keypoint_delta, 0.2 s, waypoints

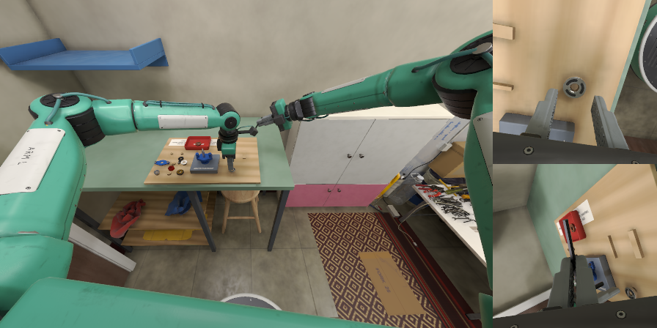R 59 358 620, -81 50 30, 47 87 -16, 4. L -63 469 489, 0 100 0, 1 0 -100, 39. Camera 536, 0 70 72, 100 0 0

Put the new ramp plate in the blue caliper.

R500500500502504499498496501 L500514500500499500501499500
